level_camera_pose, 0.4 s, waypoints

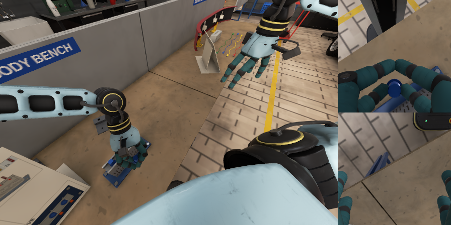R 258 241 346, 0 100 0, -90 0 -45, 112, tips 19 -66 131, 19 66 131, -19 66 131, -19 -66 131. L -113 403 103, 18 88 -43, -93 1 -37, 0, tips 19 7 129, 19 -6 128, -19 -14 130, -19 14 131. Base. Camera 568, 0 79 61, 100 0 0
R564560336500600500410500455112t500500500i500500500m500500500r500500500 L472601276518588457407501463000t500500500i500500500m500500500r500500500 B500500500

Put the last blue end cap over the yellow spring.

R565560336500600500410500455112 L454604285521588458411500455003t500501501i500498501m500506498r500494498
